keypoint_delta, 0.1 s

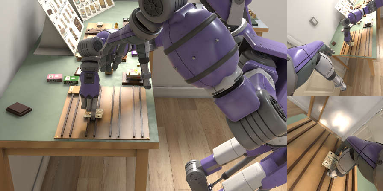R -143 660 1041, 0 100 -2, 3 -2 -100, 36, tips 15 11 125, 15 80 125, 6 43 74, -10 40 66. L -17 353 720, 0 100 1, 68 0 -73, 96, tips 15 12 123, 21 -106 124, 4 -106 125, -13 -107 122. Base. Camera 676, 2 49 87, 100 -4 0

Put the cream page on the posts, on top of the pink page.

R500500500500500485499500516t500504500i501495500m500500498r500500498 L500500500 B500500500
